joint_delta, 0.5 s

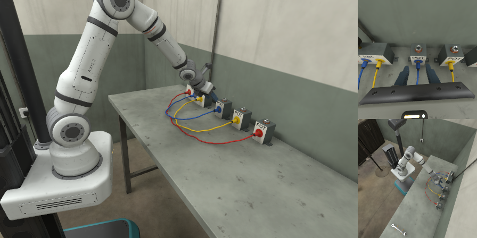R joints -21 22 113 -137 2 -46, 656 222 123, 69 24 -69, 37 -93 5, 44. Torso joints 446. Base. Camera 242 -630 494, 25 85 -47, 97 -26 5

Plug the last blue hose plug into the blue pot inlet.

R519389557554412390562 B500500500
